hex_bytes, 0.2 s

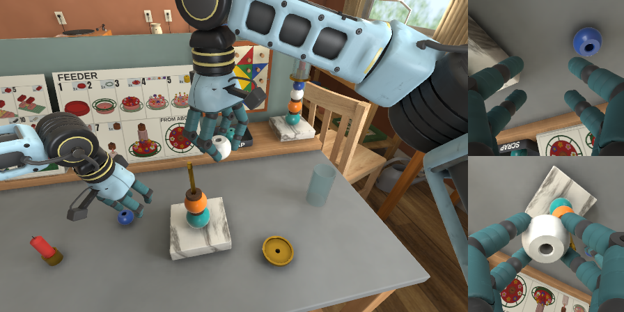R -28 231 328, 1 100 -1, -68 0 -73, 25, tips 19 -20 130, 19 21 130, -19 20 130, -19 -20 130. L -236 402 336, 9 97 24, -94 1 34, 39, tips 18 27 132, 19 -28 131, -19 -28 131, -19 27 131. Base. Head -11 38. Camera 504, 0 62 79, 100 0 0

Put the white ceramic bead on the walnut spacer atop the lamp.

6FF8CF7F9800800800E7D8008008008008008008008008008008008008039568D87F1966759A5E800800800800800800800800800800800800800800800800800
